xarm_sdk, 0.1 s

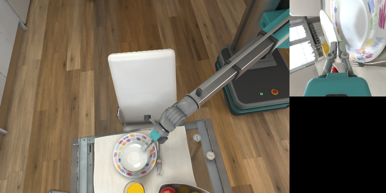R 629 -927 67, 47 -77 -44, -22 38 -90, 3. Camera 882 -871 1006, -47 -2 -88, 12 99 -9
arm.set_servo_cartesian([628.6, -927.0, 66.6, -116.1, 0.7, -148.9])
arm.set_gripper_position(31)

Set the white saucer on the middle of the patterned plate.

arm.set_servo_cartesian([615.7, -930.4, 53.7, -120.5, 0.8, -148.9])
arm.set_gripper_position(0)
